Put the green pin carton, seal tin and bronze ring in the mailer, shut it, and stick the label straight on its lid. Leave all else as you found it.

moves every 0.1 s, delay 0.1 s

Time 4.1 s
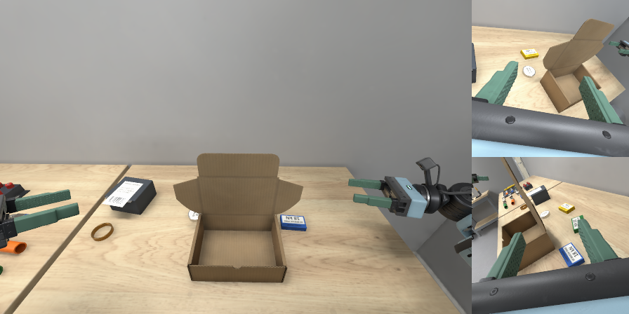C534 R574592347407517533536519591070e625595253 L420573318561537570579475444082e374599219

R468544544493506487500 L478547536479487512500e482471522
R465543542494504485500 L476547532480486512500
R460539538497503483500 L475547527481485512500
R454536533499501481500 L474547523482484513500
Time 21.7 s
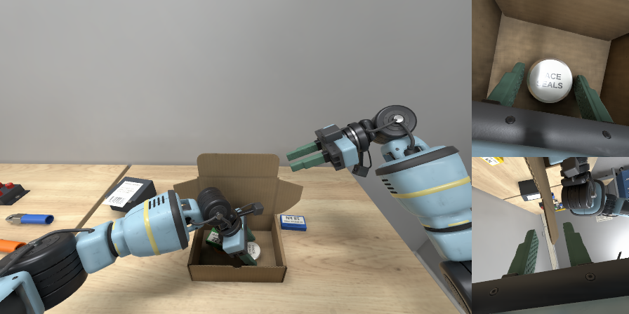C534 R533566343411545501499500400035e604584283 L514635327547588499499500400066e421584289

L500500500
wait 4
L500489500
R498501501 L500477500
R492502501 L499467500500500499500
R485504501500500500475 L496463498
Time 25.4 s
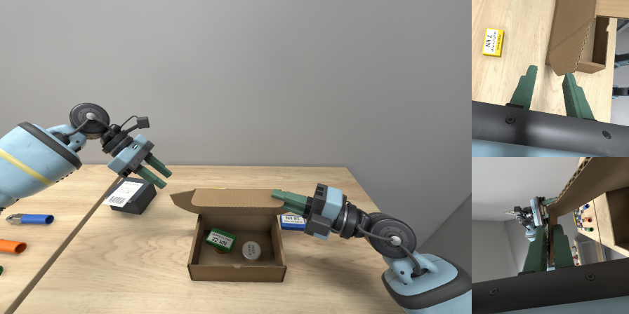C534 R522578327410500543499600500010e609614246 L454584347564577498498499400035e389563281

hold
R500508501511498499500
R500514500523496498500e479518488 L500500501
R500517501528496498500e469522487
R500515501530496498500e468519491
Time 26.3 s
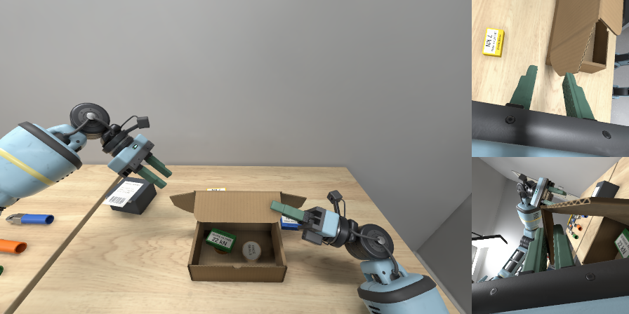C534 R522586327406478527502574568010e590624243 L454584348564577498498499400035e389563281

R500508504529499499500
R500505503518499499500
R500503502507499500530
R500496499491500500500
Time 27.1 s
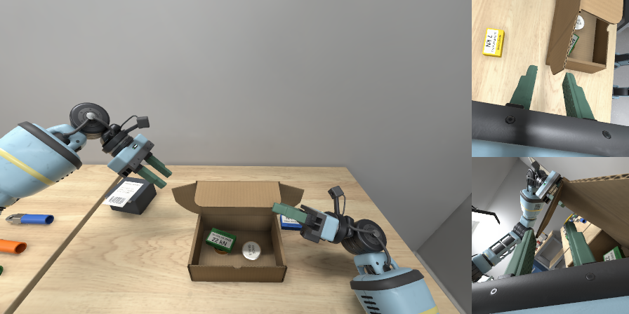C534 R523585327406475522501564576040e591624244 L454584348564577498498499400035e389563281

R527497493504498493500
R524493492508495486500
R522489492512492479500
R521487498514491474500
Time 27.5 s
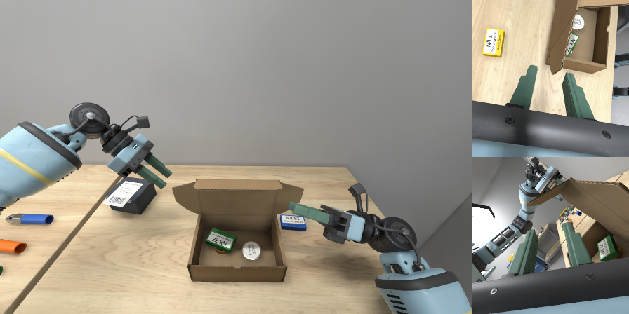C534 R534583324403485518506561579035e600620243 L454584347564577498498499400035e389563281

R519488504515490472500
R518490510516490472500 L500500500
R516495515515490472500
R514499519515491471500
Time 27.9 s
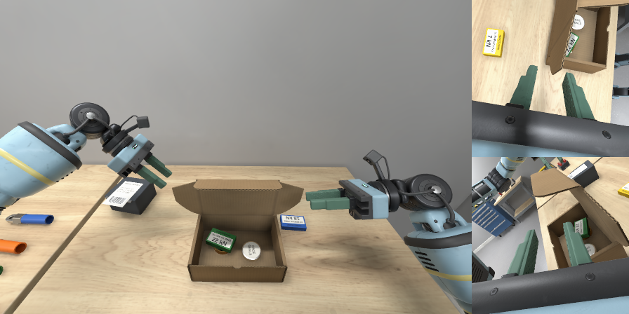C534 R543579325403522505513537592035e613604257 L454584347564577498498499400035e389563281

R512503522516491471500
R511508524515491473500
R510512525514491474500
R507512521511493479500
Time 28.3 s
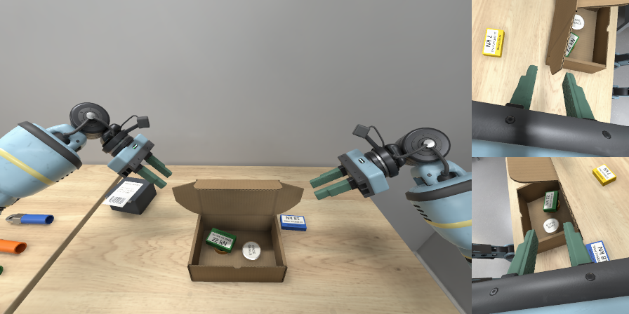C534 R549581336423564502507505600035e614585275 L454584347564577498498499400035e389563281

R504509515508496486500
R502506509505498492500
hold
hold
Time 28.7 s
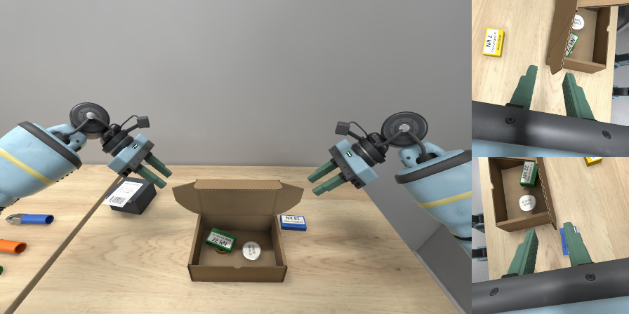C534 R550584342436577506501494600035e613581278 L454584347564577498498499400035e389563281

R495505500498500501500 L504504497
R491509501496500501493 L508507494500500499493
R488512501496500500500 L510510494500499500500
R487512501496500500493 L511511495
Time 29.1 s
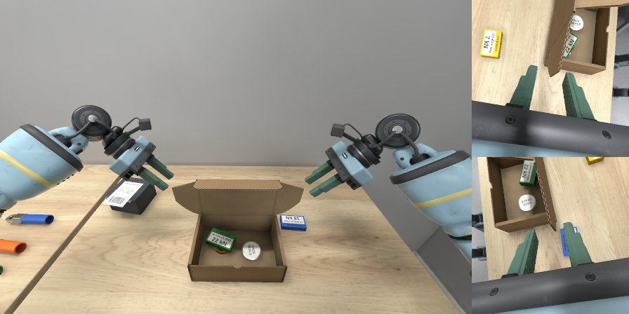C534 R548586342436576503501497600030e611582279 L456585346564577498498499400033e389564280

R488512501 L512511495500500500493
R489511501499499500493 L512510497
R490509501 L510508499500500500493
R492507501499501500493 L507506500501499500500
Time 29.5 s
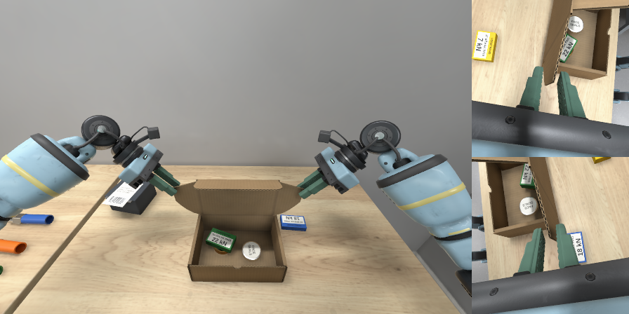C534 R543592342436577500500500600016e608584280 L461591344564577499499499400015e390567280

R496504498500506500500e499508495 L504504498501494499495
R498502495500512500500 L502502494500488499500
R498500491500521501500 L501500491500480499500
R497501489501527501500 L502501489500473499500
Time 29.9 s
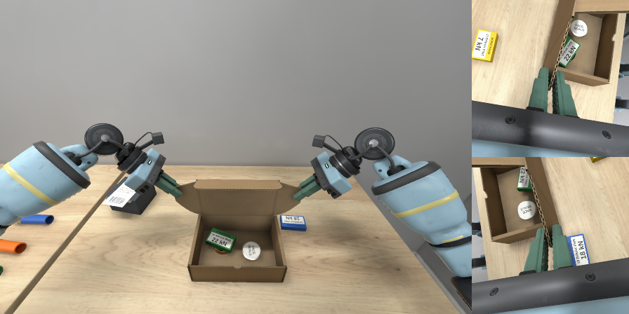C534 R541594341436577508514501599008e610589276 L463592343564576508512500401008e385569275

R496501488501529501500 L504501487500471499500
R494501488500529501500 L506501486500470499500
R492501489500530501500 L507501488500470498500
R491501490501530501500e494514493 L509502489500470498500
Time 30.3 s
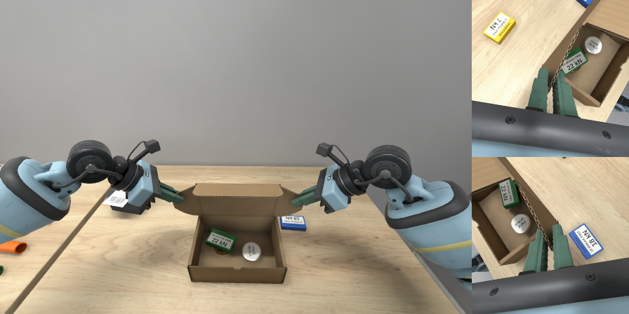C534 R539594336445576535554501584009e614594268 L465593338555575536554501416009e378568268

R490501491502530501500 L509503490500470498500
R489502492502530502523 L510502491501470498524
R488502493502529501500 L511502493502472499500
R487501494501525501500e477506514 L512501494502475499500
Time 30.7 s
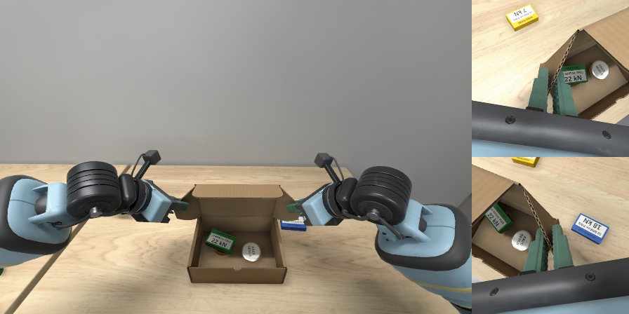C534 R535594332464573558585500552017e607600269 L469593334537573558584500447018e382572271

R486501495501518501500e484497516 L513501495501481499500
R485501495501511500500e490492515 L514502495500489500500
R485501495e495489512 L515502495500496501500
R485502496501499500500e500489509 L515502495501500500500
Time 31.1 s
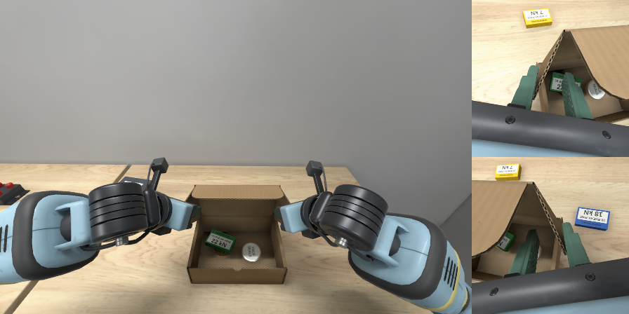C534 R530594330478572566595501531032e603598273 L474593331524571566594499467033e389575276

R486502498501495500500e503491507 L514502497501504500500
R487501499500493500500e503493505 L513502498500507500500
R489500501501491501500e505494501 L511501501501509500500
R493500502501488501524e510497495 L508501501501512499523
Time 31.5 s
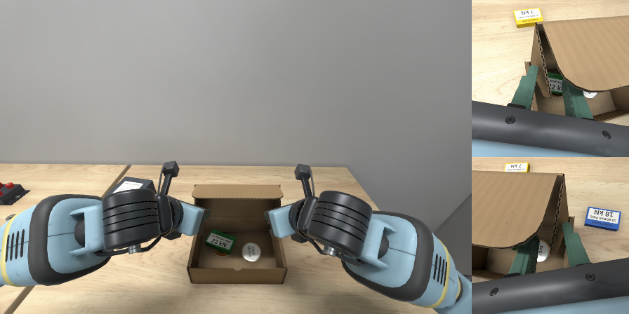C534 R524595328474571565593500537033e604594276 L480593330527570566592500462033e392576279

R500500499502482501500e521496487 L501501498501518499500
R507500497503477502500 L493500496502523498500
R512500495503472503500 L488501495503528497500
R514499494503470504500 L486500495503531496500
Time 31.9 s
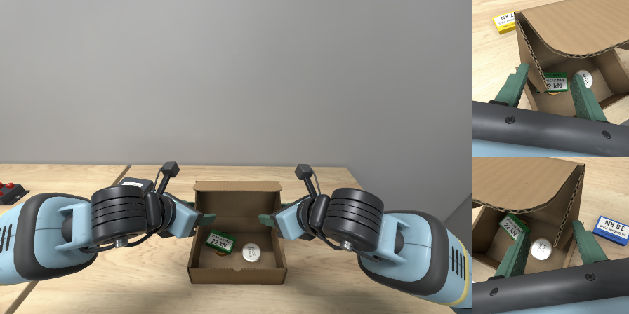C534 R524595328458569559582500558057e612592272 L480594329543568559581500441056e385574273

R514499495503472505500 L486499497503528495500e473481477
R513499497503474505500 L487499499503525495500
R513500499502476504500 L487499500503523495500
R514499502502477505500 L487499502502523495500
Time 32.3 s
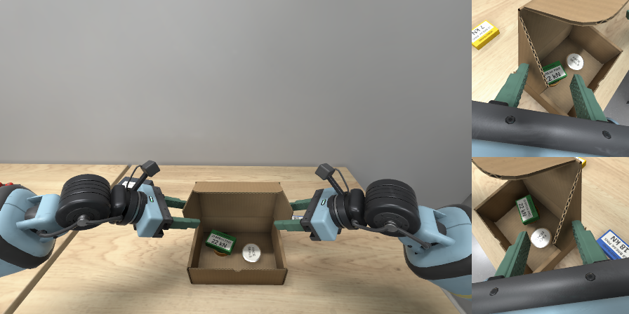C534 R531595326430562536547501588057e627585261 L473594328570562535546499411056e373568262

R514500503502477506500 L486499504502523495500e505517499
R516500505502475506500 L484499506502525494500e512524505
R519499508502471507500 L481500509502529492500
R519495512504469508500 L481496514504531491500
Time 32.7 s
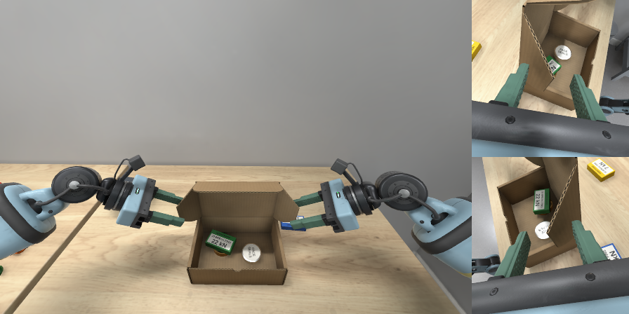C534 R538595328417555510512501599056e625585263 L466593330583555509511499401056e377575264

R515492516507469509500 L485492518507531492500
R507491518508474507500 L493490520508526494500
R498493519505482504500 L503492520506518496500
R494497515502490501500 L508496515503510499500
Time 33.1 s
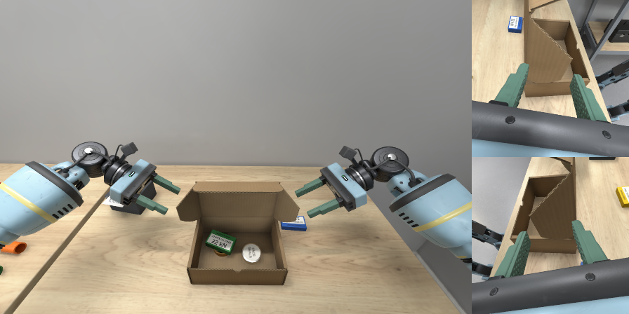C534 R543592334413546481475492596056e616585274 L460590336587546480474508404056e388576275

R496499507 L505499507501504500500
R499500501
hold
hold
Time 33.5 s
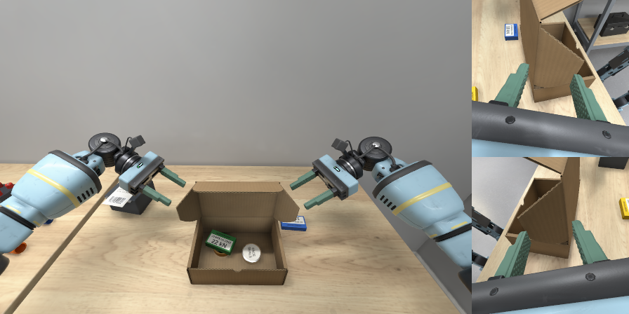C534 R541591338415545474466490594056e609582280 L462589340585545473465511407056e395574281

R490500499500500500500 L510499498
R480500498 L519498495
R477500497 L522498494
R478500497 L520499494
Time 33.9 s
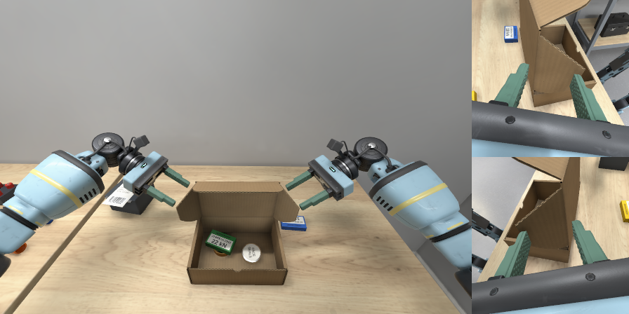C534 R536591337415545474466490594056e607584281 L468589339585545473465511407056e396575282

R480501497501500500500 L518500496
R484502498502500500495 L516502497502500500496
R487502496504500500500 L513503495504500500500
R489503494506500500492 L510504492506500500495
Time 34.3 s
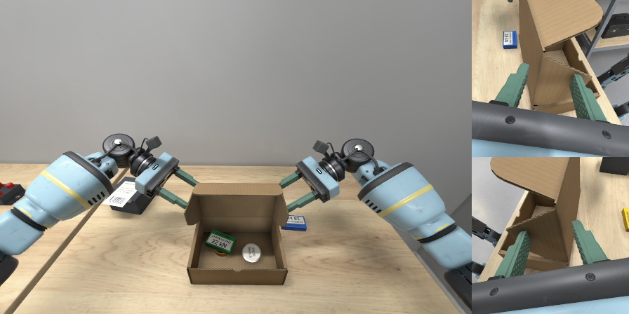C534 R529591336415546474466489593056e605585281 L474589337585546474465512407052e397576282

R493506489510500500500 L505506488510500500500
R498508485514500500497 L502508484515500499497
R501510485517501500500 L500510484518500499500
R500511486519500500495 L499511486519500500495
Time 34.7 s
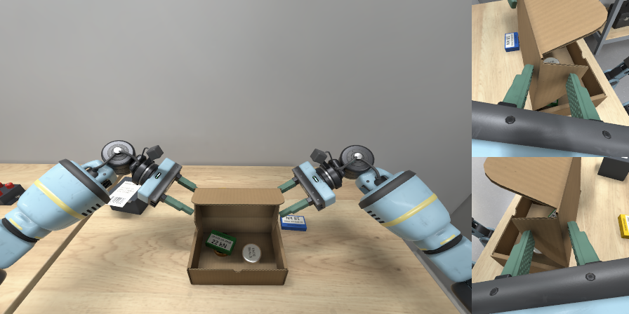C534 R526593332415549481466476591045e609588277 L477592333585549481465526410045e393579277

R500512488520499499500 L499512488519500500500
R500513489520499498496 L500512490519501500497e484504482
R500513490519497497500 L500511491519503502500
R500512491518494495496 L500511492519505504497
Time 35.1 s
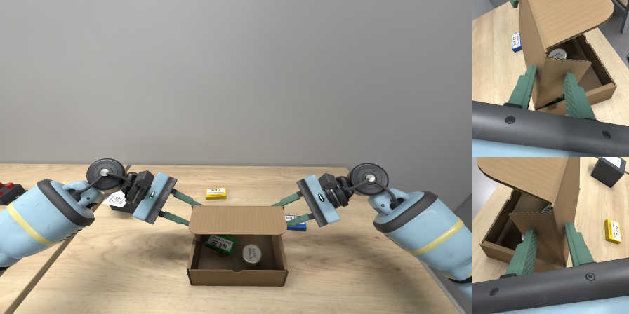C534 R526599326415553498465447577038e617593267 L477597327584553497464553424037e384582268

R500512492517493493500 L499511493517507505500
R501512493516493492493 L499510493517507506494
R501512493516493492500 L499509493517507507500
R501512493517493491500 L500509493517506508500
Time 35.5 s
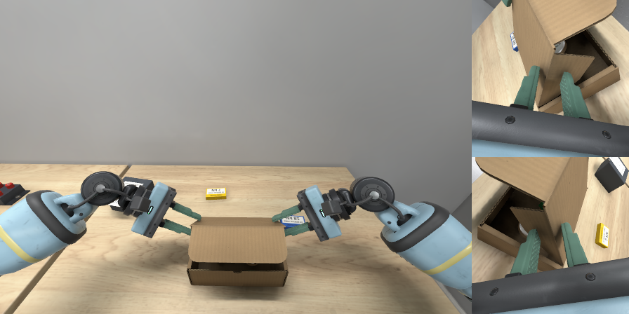C534 R527603323420560505453433557029e620593264 L476602323579561504451567444029e382582265

R500512493516494490500 L500510494516505508500
R500511494515494490500 L500511494516505508500
R500510495513495492500 L499509496513504507500
R500507497508497494506 L499506497508503505507
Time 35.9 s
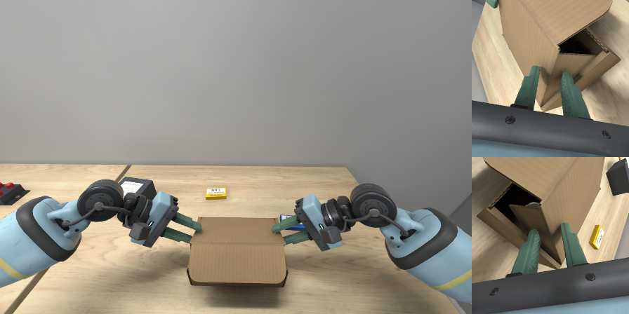C534 R527608320428568514439429535029e621592262 L476606321572568514439572466029e380582263

R502500499499499498500 L497500500499501502500
R504492502490501502500 L495492503489499499500
R506486506481502503500 L494485507480498499500
R508483510476501502500 L493482510475499499500
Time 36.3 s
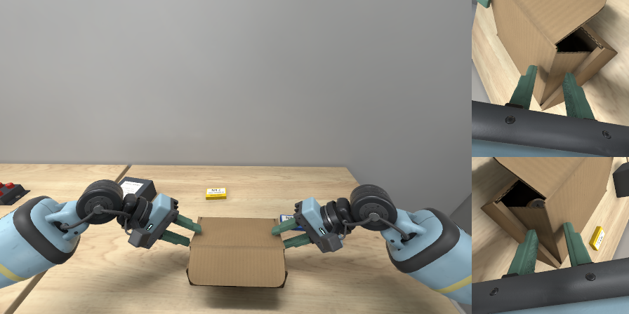C534 R528607320429570512438431536035e621591263 L475605321571570511437569465036e380581264

R513481513476500501500 L486481514475500500500
R518480513477501500500 L480482518477499501500
R514474509479506499500 L483491528482495505500
R506466505480512498540 L492502539487490509493
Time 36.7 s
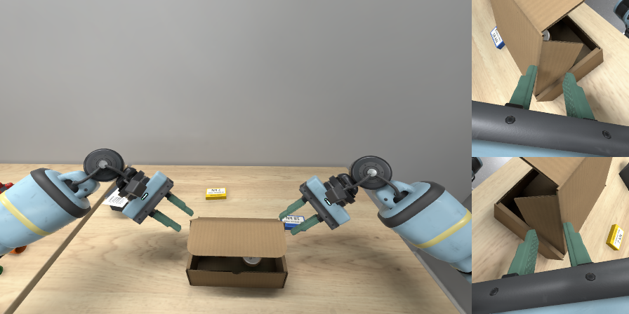C534 R533599324429569488439447559035e617586272 L469597327571569487438552441036e386576273

R494458501481517496540 L507510547490486513500
R483454497481520495540 L520516550491485514493
R469461492481521494526 L532521546493486514500
R459474490481521494500 L539525536494487513493
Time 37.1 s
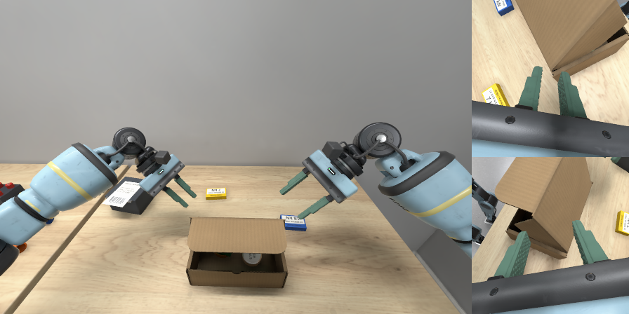C534 R530580325430569484457475587072e612575282 L472602348561578485445527421022e408569290

R452490489482522494500 L544529522494486513500
R451504489482521495500 L546531508494486513494
R457511490484518496500 L542528497495488512500
R466513492487515496500 L534524492496490510497
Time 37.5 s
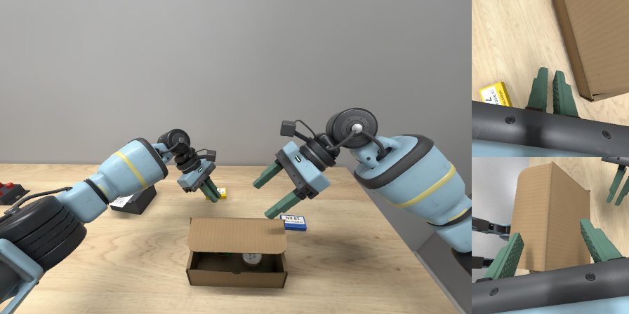C534 R510577320432572486485504599076e602574288 L491614355548587486459509409008e428568296

R476511494491511497500 L524519491497492507500
R484509496494508498500 L517515492497494505500
R491505498496504499500 L509508496
R498502500 L503503499500499501500
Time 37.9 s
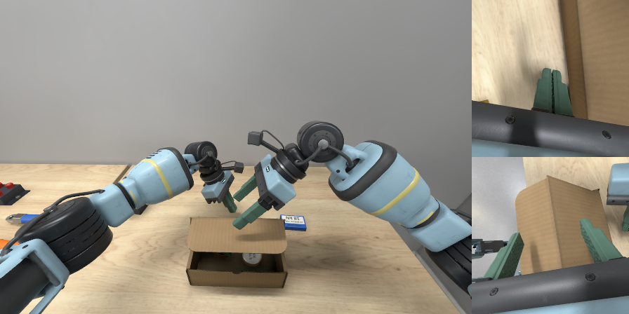C534 R500582317433573487500517599076e598575290 L501621352540590486468500405000e435570296

hold
hold
R500511497501501500496 L500500496
R501522494502502500495 L501500491500501500500
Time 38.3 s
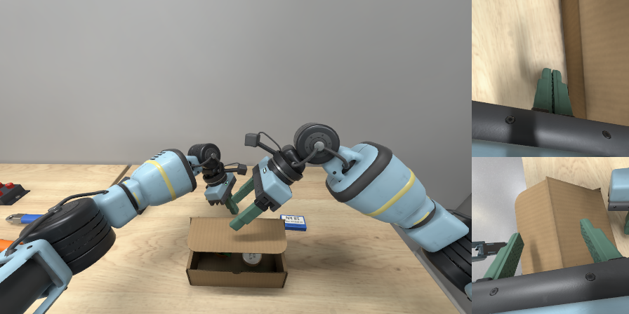C534 R500582317433573487500518598076e598575290 L501621352540591487468500405000e434570296

R501524492505501500500 L501501488
R500520492509501500500 L501500489500501500500
R500518491514501500500 L500501490499501500500
R500517491519500499500 L500501491
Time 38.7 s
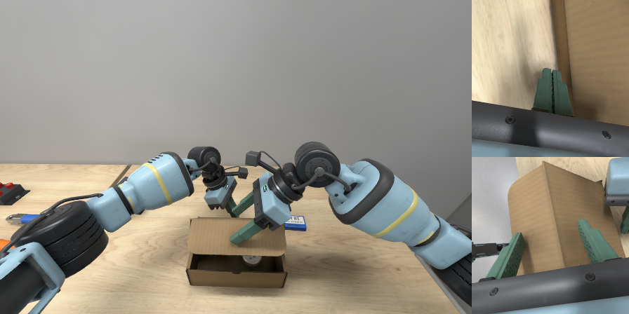C534 R500591314433574494502510599071e601580286 L501622348540591487467500405000e431571296

R500515492520500498500 L501500494500501500500
R500514493520500499497
R500514495520500499500
R500513496520500499496
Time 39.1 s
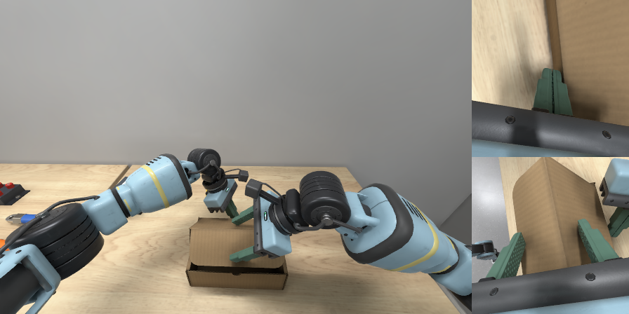C534 R500598310433572519503477597068e607585280 L501622346540591486466500406000e429572295

R500510499520500499500
R500509502520500499493
R500507506520500499500
R501506507518500499493
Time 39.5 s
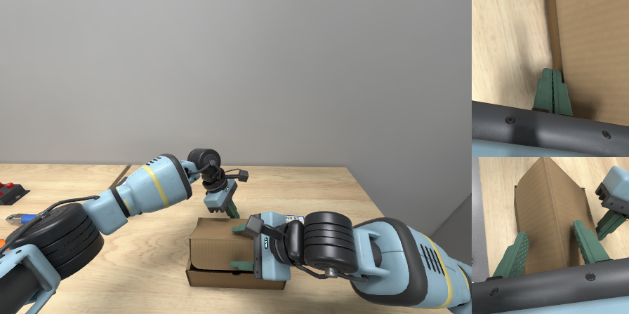C534 R500602310434564540502449586058e609591275 L501622346540591486466500406000e429572295

R501508506
R501511504499500499496
R500511502489501500500
R500510501483501500500
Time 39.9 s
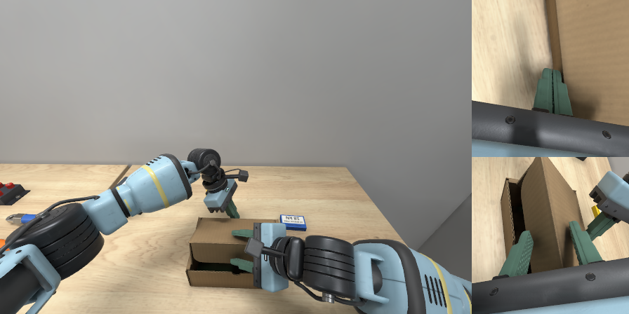C534 R500605311434560545502442581049e610592274 L501622346540591486466500406000e429572295

R500509500483500501500
R500509500485500501500
R501507500490501500500
R501504501496501499500
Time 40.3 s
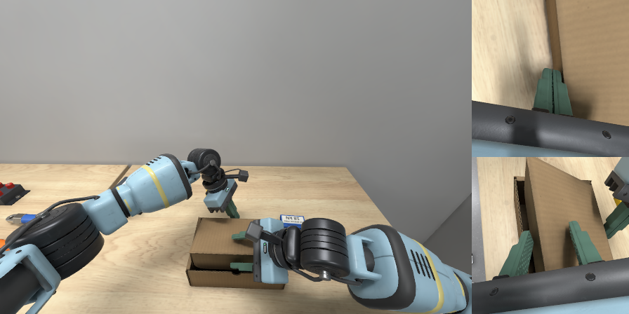C534 R500608310433567532502459591049e609591275 L501622346540591486466500406000e429572295

hold
hold
hold
R500502500493501500507e499495505 L496494504
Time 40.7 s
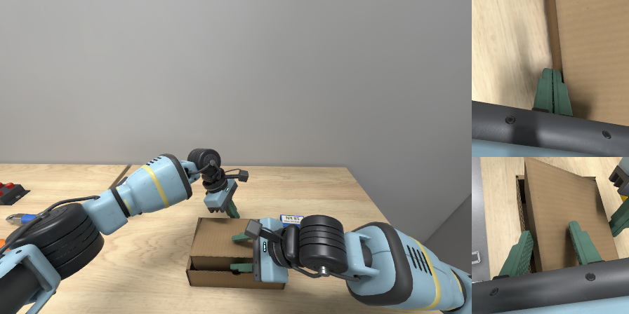C534 R500609310433568530502461592049e609591275 L501622346540591486466500406000e429572295

R500503499487501500500 L491488507498499499500
R500503497483501500500 L483483505494493496500
R500503496481500500500 L476482500490488493500
R499504496481500501500 L466480496486483490500
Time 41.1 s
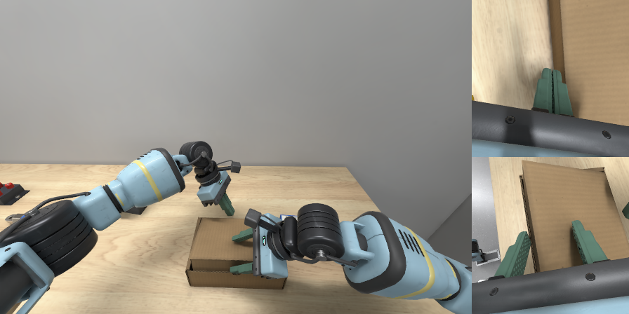C534 R500610309434573515503482598056e608588277 L494615347546587483475494403000e423571295

R499505497481500501500 L459479495482479488500
R499507497480500501500 L455481494481478487500e455506483
R499507498481500501500 L455485494481478487500
R500508499484500501500 L455489495481478487500
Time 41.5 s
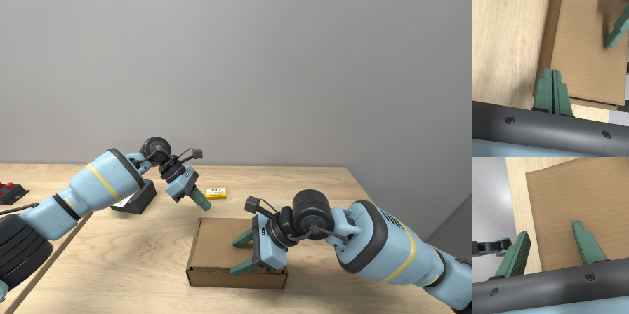C534 R500612308433574495503510599056e605589279 L476607344568571480504470405000e404574287

R500509500488500500500 L456493495480478487530
R500506500493500500500 L457496496480478487500
R500502500497500500493 L458499497481478487500
R503493501499501499500 L458502499481478487500
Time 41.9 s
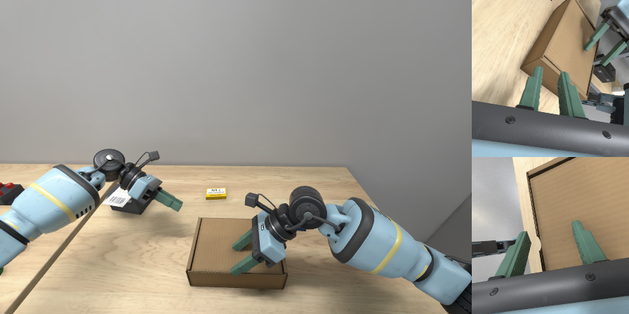C534 R500614309432572487503521598049e604590279 L457605342585551489525441423031e389579274

R507483504500504497493 L458503500481478488500
R517482514502509494500 L457505500481478488500
R527489521504513492493 L456506501482478487500
R531494524504515491500 L454508503481478487500
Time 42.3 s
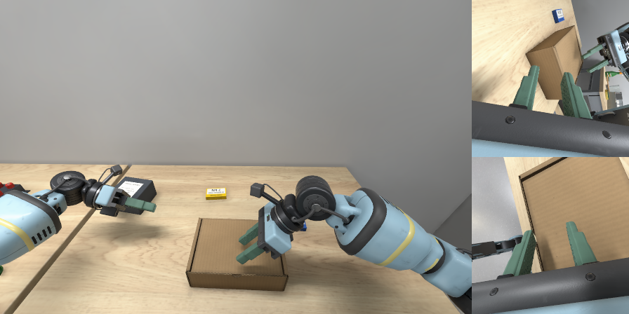C534 R507608314437578497516517597035e608584280 L438607342594533508532418453031e379583261

R533495525504515490493 L452510505481478487500
R532496525504515489500 L450511506482478487500
R532496524504515490493 L447513507481478488500
R528497520504514491500 L449513509482479488500
